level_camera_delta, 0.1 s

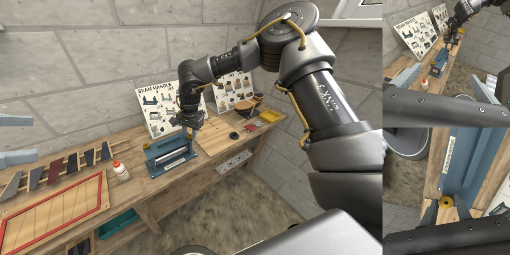R -7 415 430, 0 100 0, -86 0 51, 37. L -297 159 164, 60 51 62, 71 3 -71, 110. Base. Head -17 40. Camera 1377, 0 65 76, 100 0 0

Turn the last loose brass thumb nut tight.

R500500500500500500463 L500500500 B500500500 E499501
